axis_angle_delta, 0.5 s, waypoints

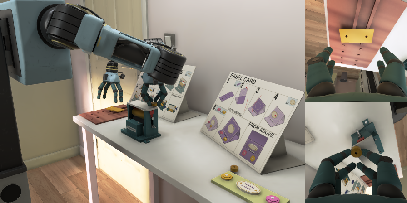R 469 -45 147, 6 11 -99, -86 51 0, 20, tips 18 -18 131, 19 19 131, -19 8 128, -19 -8 128. L 467 326 85, -18 -4 -98, 24 -97 0, 109, tips 19 62 131, 19 -63 131, -19 -63 131, -19 63 131. Base. Camera -228 -994 479, 57 78 -27, 80 -60 -3

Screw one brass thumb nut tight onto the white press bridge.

right position: 0.8 -1.9 0.0; rotation: 0.00 0.00 -1.00 66.5; gripper: 0.5; thumb: 0.1 0.9 -0.3; index: 0.0 -1.4 -0.5; middle: 0.0 -0.3 -0.2; ring: 0.0 0.3 -0.2
left position: 0.0 0.0 0.0; rotation: 0.10 -0.14 0.99 0.5; gripper: 10.8; thumb: 0.0 0.0 0.0; index: 0.0 0.0 0.0; middle: 0.0 0.1 0.0; ring: 0.0 0.0 0.0
base: 0.0 0.0 0.0
